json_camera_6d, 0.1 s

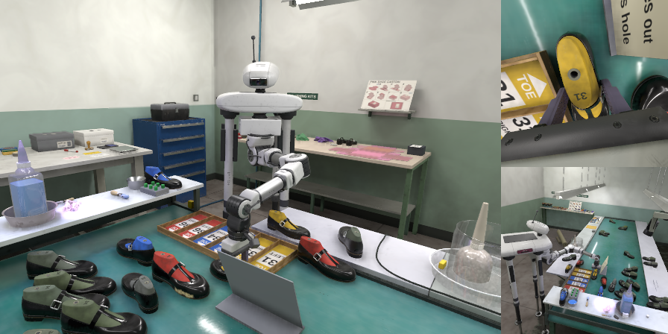R -43 341 1044, -3 97 24, -62 17 -76, 57. Base. Camera 1326, 2 -97 -24
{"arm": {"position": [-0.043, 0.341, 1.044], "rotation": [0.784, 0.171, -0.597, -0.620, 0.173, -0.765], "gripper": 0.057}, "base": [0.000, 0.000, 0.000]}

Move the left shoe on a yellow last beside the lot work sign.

{"arm": {"position": [-0.043, 0.339, 1.044], "rotation": [0.784, 0.174, -0.597, -0.621, 0.173, -0.765], "gripper": 0.072}, "base": [0.000, 0.000, 0.000]}
